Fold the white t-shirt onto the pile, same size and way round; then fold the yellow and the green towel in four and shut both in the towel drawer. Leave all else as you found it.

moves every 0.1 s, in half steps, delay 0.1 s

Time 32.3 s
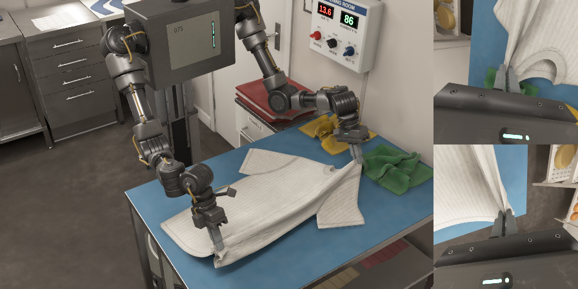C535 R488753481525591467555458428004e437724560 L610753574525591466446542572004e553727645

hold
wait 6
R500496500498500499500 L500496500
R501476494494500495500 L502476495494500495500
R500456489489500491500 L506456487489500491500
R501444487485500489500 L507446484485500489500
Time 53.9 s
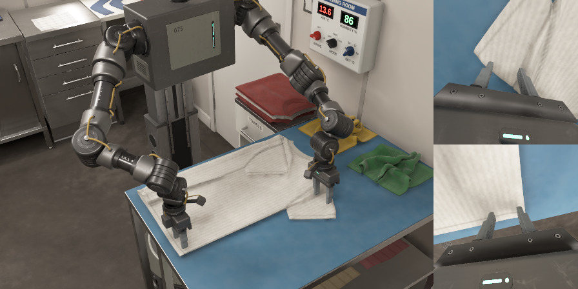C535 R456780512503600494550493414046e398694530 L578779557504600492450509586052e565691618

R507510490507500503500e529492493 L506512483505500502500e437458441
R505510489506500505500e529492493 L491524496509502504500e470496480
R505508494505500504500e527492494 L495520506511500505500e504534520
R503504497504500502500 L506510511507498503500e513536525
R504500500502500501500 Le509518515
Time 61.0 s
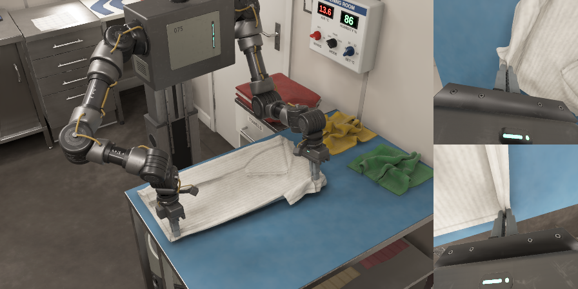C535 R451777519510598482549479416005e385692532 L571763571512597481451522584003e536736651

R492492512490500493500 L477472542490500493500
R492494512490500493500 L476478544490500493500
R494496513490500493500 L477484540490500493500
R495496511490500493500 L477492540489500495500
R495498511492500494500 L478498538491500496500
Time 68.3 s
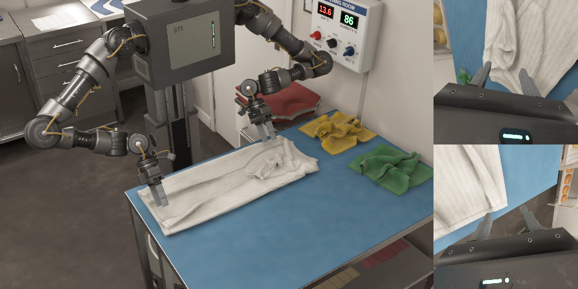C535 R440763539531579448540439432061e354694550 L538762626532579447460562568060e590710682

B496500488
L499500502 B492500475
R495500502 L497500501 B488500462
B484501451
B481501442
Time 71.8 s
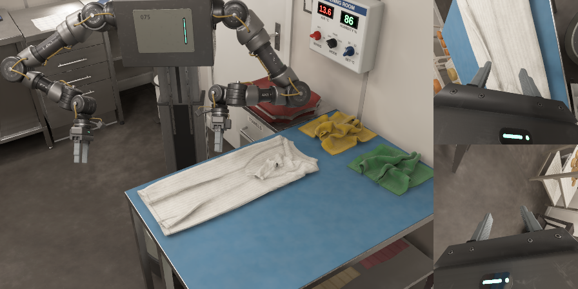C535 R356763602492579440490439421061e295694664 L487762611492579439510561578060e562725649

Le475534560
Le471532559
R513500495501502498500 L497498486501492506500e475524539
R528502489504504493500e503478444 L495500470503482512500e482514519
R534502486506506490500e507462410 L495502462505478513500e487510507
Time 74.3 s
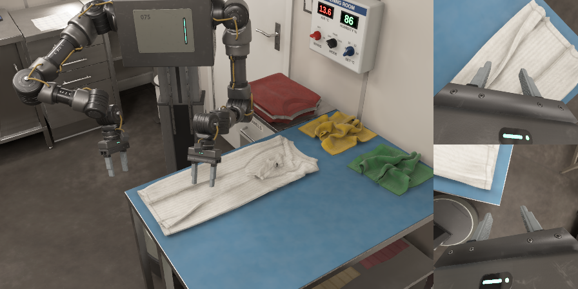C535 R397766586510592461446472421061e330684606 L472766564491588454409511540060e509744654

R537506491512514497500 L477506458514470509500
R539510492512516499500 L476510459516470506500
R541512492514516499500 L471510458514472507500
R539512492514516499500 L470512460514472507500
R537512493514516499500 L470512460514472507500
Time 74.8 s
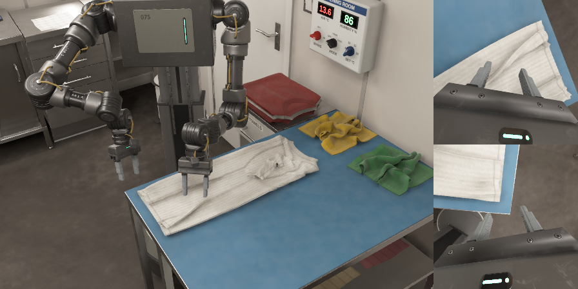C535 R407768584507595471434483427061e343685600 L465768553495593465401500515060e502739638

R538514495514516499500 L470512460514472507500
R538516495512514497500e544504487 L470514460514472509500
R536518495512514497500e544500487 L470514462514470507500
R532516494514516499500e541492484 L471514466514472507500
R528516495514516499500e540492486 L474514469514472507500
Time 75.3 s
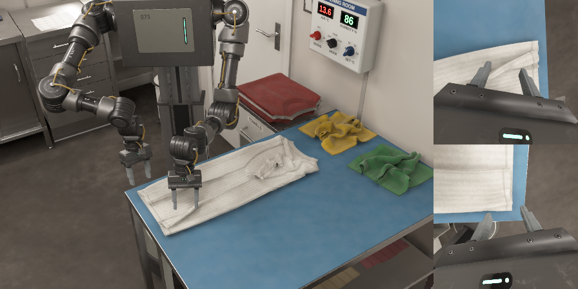C535 R416773582505598482424492435061e355685596 L457772542497597477401494487060e491730625

R524514496512516497500e531498492 L479514474514472509500
R520514497512514497500 L480512478514470507500
R512516499512512499500 L484514483514474505500
R510514498511510502500 L488512484511482502500
R507514496507506502500 L490512486510486500500
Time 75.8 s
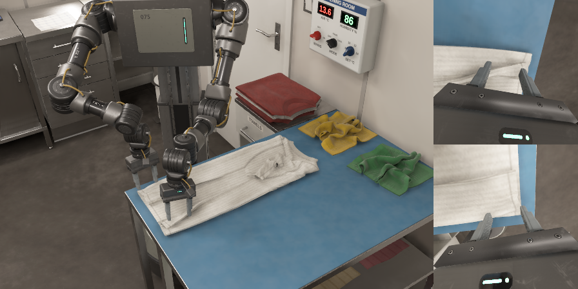C535 R421777581505600492417499445061e362686595 L452776537496599489407492464060e483721615

R507514496505504503500 L493514487510488498500
R508514498505504503500 L491514490510488498500
R506514499507506502500 L492514492508488498500
R504514499507506504500 L494514493508490498500
R502514500507504504500 L497514497508490498500
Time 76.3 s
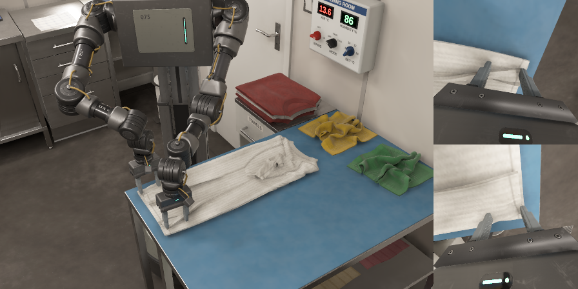C535 R423781581501600498414500449061e367688595 L450780534499600497412497453060e478711607

R500512500505502503500 L500510498508490498500
hold
hold
hold
hold
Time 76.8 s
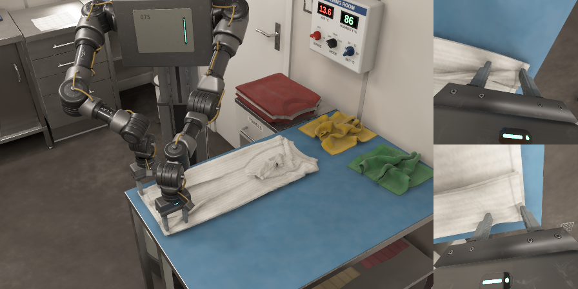C535 R423782581500600500414500449061e369689595 L450781534500600500414500449060e477707604

R505502503 L502504501
R507506504 L505508503
R507506504 L505508505
R502506501 L505506503
R500506502 L502506500
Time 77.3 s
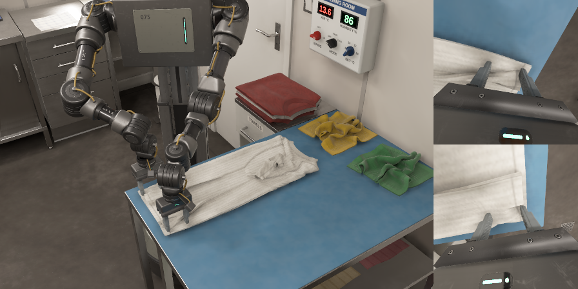C535 R424783581500600500414500449061e370690595 L451783534500600500414500450060e477708605

R500506502 L500508498
R500506500 L500508500
R500506500
L500508500
R500506500500500500490 L500508500500500498490
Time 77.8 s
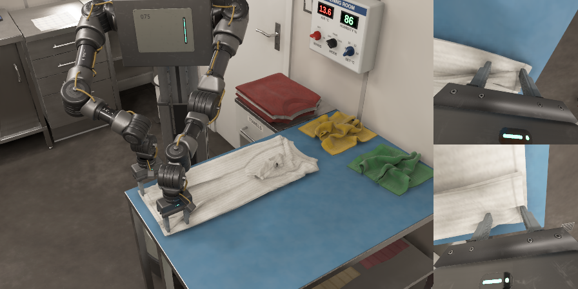C535 R424784581500600500414500449060e370690595 L451784534499600500414499450060e477707604

R502506501500500500490 L502506501
R505506503500500500490 L505508503502500500490
R505506503500500500495 L507508504502500500490
R505506503500500500490 L510508506501500498490
R505506503 L510508506
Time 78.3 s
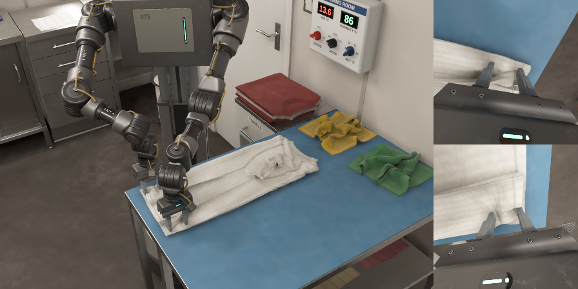C535 R425784582501600499414500449041e371690595 L451784534499600500414499450042e478708604

R505506503500500502492 L510508506501500498490
R507506504 L510508506502500500490
R505506503500500500493 L510508506502500500493
R507506504502500500500 L510508506
R505506503502500500493 L510508506501500498493
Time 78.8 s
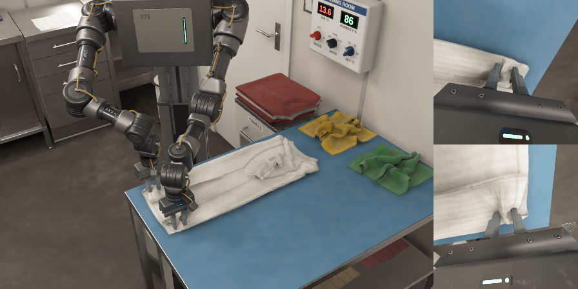C535 R426784583500600500414500450025e372691596 L453784535499600500413499450025e479711606

R507506504 L510508506
R507506502500500500492 L510510506501500498492
R507506504 L510510508
R507506504500500502493 L510508508502500500495
R509506504500500500494 L510508508
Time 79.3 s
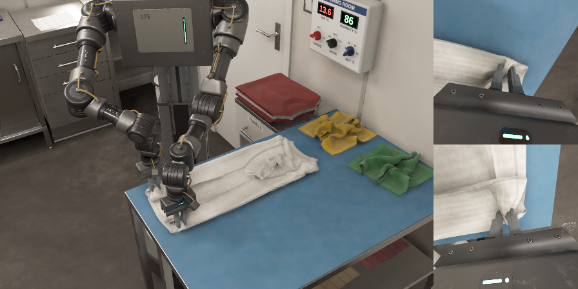C535 R428784584500600500414500450007e374691596 L454784536499600500413499450008e480713608

R507506504 L510510506
R509506504 L510510506
R510506506 L512508507
hold
L507510504
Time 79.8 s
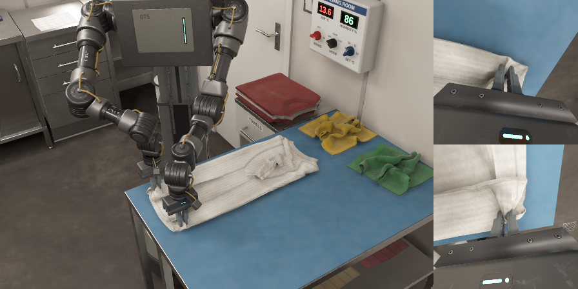C535 R428784584500600499413499450008e374691596 L456784537499600500413499450008e481715609

hold
hold
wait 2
Le508504500
Le516506498
Le519504495
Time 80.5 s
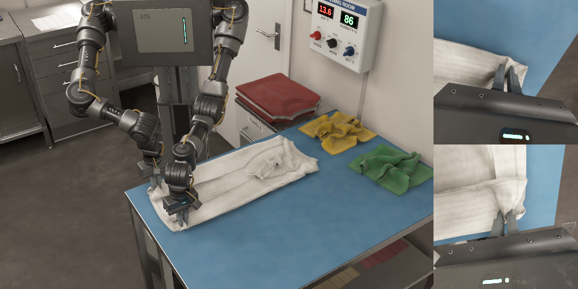C535 R429784584500600499413499450008e374691596 L456784537499600500413499450008e483715609

Le518498491
Le520494489
Le519490485
Le516486482
Le516480480
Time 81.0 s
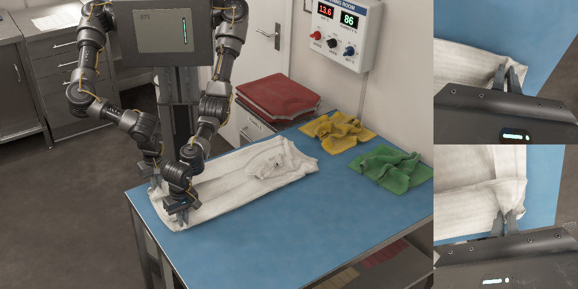C535 R429784584500600499413500450008e374691596 L456784537499600500413499450008e487713606

Le515476476
Le514470472
R504504501 Le509466471
Le505462470
Le501458471
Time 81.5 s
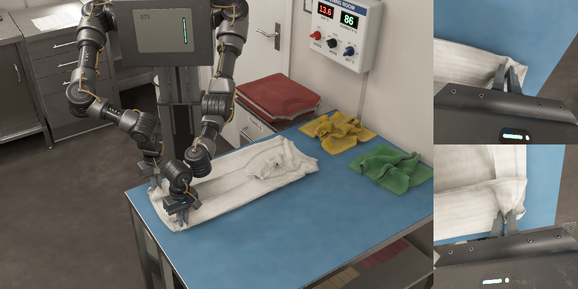C535 R429784584500600499413500450008e374691596 L456784537499600500413499450008e489705598

Le495454470
Le487452472
Le478450477
Le469450481
R504504501 L504506501498500499500e466454486
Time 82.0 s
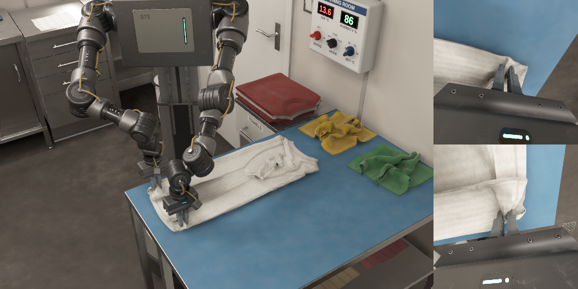C535 R429784584500600499413500450008e374691596 L456784537499600500413499450008e485692592

R504496501503500495500 L503500497494498501500e482474492
R505490503504498493500 L505492497495498503500e507496496
R504484501504498493500 L506484499495500503500e534510496
R504480501504500493500 L508482506495500503500e550516496
R503478503504500491500 L507482513497500503500e557520498
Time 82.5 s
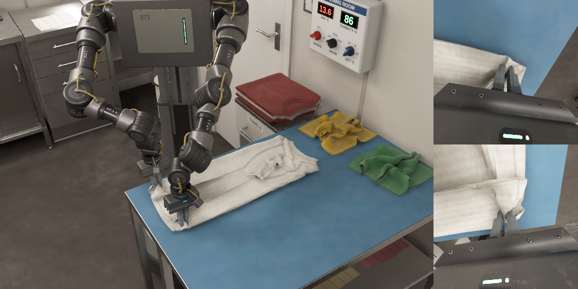C535 R430781585504600502414505449008e371690595 L457781536497600495414495449007e490691590

R503476503504500491500 L507478511495500505500e564524501
R505472505505500488500 L506474507490500509500e575528504
R510468506507500486500 L510470506488498511500e583530511
R514464507508500484500 L514466509487498513500
R517460510508500484500 L516458508487498513500
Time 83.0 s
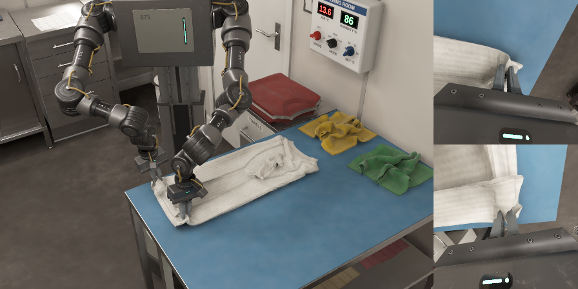C535 R431775586514599506415515450008e366688595 L458776538492599488415487449007e505697591

R519456512508502482500 L519456512487500513500
R522456513508502484500 L520456514487500513500
R522458515508500484500 L522456515487500513500
R526458514508500484500 L524456515487498513500
R527460516508500484500 L527460516487498513500
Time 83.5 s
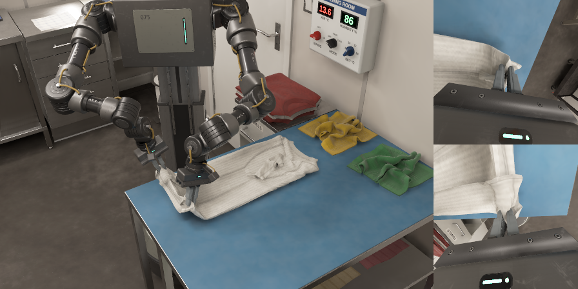C535 R437763589530595514418532452008e359686595 L464763542479594474418469452007e528704598

R527462516508500484500 L527464518487498513500
R527468516508500482500 L527470516487500513500
R527474516508500484500 L526474514486500512500
R524482515505500488500 L524480515490498509500
R526484514504502493500 L527484516494498508500
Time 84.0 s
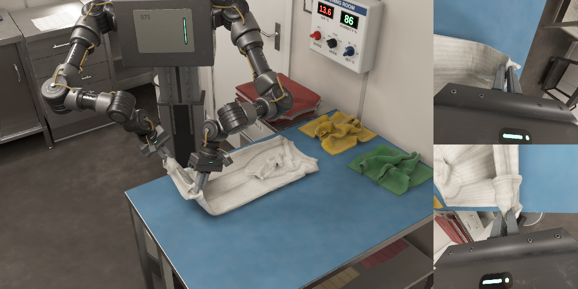C535 R444754593543588520424547455007e356687596 L471754546469588463423454455007e543707606

R527486516504500493500 L527486516496500507500
R529486518504500493500 L529486518495500505500
R529486518502500493500 L529486518495498505500
R529486518502500493500e512500497 L529488520495498505500
R529488520502500493500 L531488519495500505500
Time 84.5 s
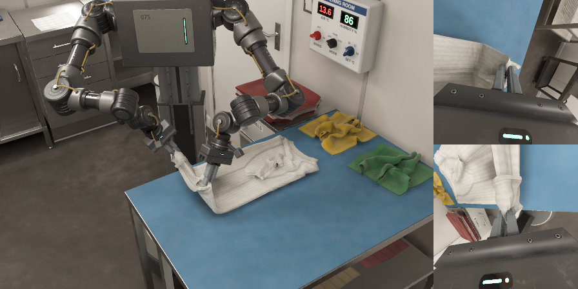C535 R451750597548585522427553457007e359688596 L479751551465584458427448456007e553708613

R531488519502500493500 L533490519495500505500
R534490521502500493500 L533490519
R536490520504502493500 L532492521497498505500
R534492521504502493500 L533492519495498505500
R534494523502500493500 L534494521495500505500
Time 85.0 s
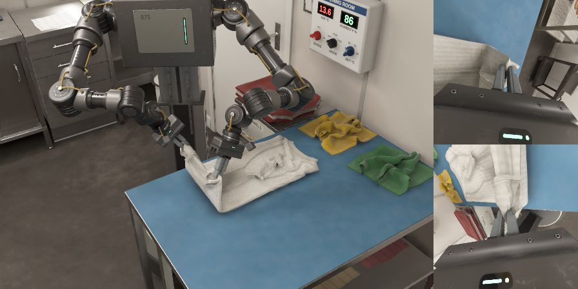C535 R459748602553581524430558459007e363690596 L487748555462581455429444458007e561708620

R537496524502500493500 L536494520495500505500
R534496521503500495500 L531496519495498503500
R519498512 L517498510
L505500503
hold
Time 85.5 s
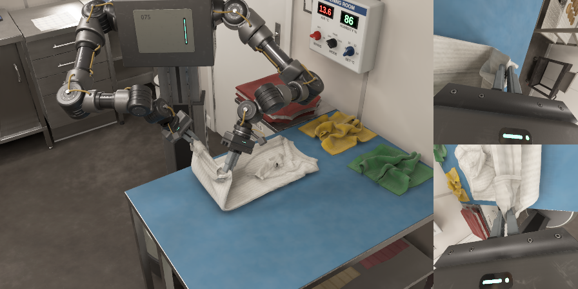C535 R467746607556578526432562460007e368693597 L495747560460578452431440460007e570707629

R498500499
hold
hold
hold
hold
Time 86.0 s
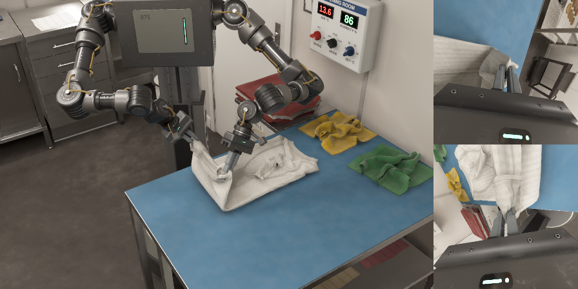C535 R467747607556578526432562460007e368693597 L495747560460578452431440460007e570707630

hold
hold
hold
hold
hold
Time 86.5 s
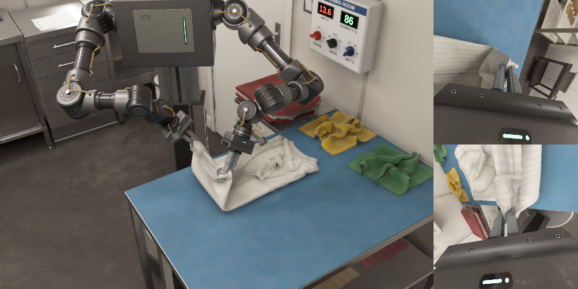C535 R467747607556578526432562460007e368693597 L495747560460578452431440460007e570707630

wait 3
L498500500
R498500500 B500500502
L496500499500502502500 B500500503
R498500500500502500500 B500500505
R496500499 L495500497 B500500506
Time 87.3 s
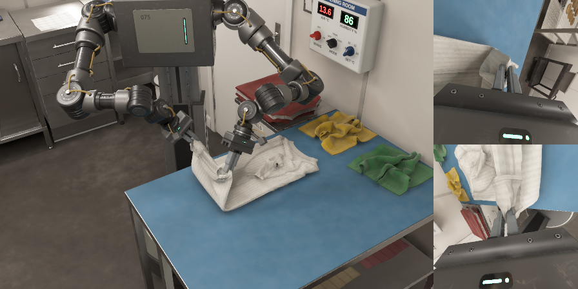C535 R467747607556578526432562460007e368693596 L495747560459578452432439460007e570707630

R494500499 L493498497 B500500507
R494500499500502500500 L489498496498502500500 B500500508
R491498498500504500500 L485500495500504500500 B500500510
R489498498 L483500496500504500500 B500500512
R489500496500504498500 L482500493500504500500 B500500512
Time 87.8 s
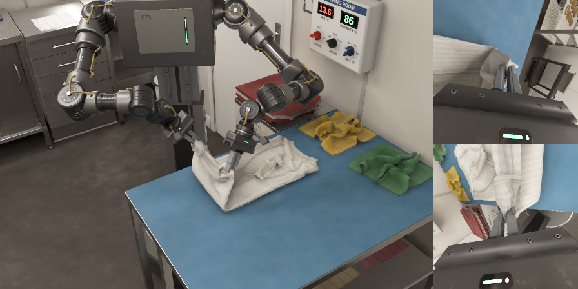C535 R468747607556579527432562460007e369693594 L496747560460578451432439459007e570708633

R487500496500504498500 L480500492500504500500 B500500513
R483500495500506500500 L476500490500504500500 B500500514
R483498495500506500500 L472500491500506500500 B500500516
R483500497500506500500 L472498490500506500500 B500500517
R481500495500506500500 L470498488500506500500 B500500518
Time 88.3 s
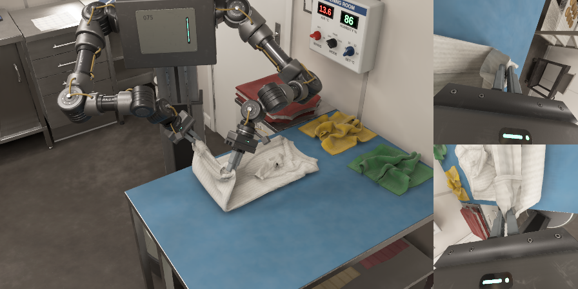C535 R469747607556578527433562459007e370694591 L498747561460578451433439458007e569709635

R479500495500506500500 L470500488500506500500 B500500519
R477500495502508500500 L466500486500508500500 B500500519
R475500495502508500500 L464498486500508500500 B500500520
R475500494500508500500 L460500486500508500500 B500500521
R475500492500508500500 L461500485498508500500 B500500522
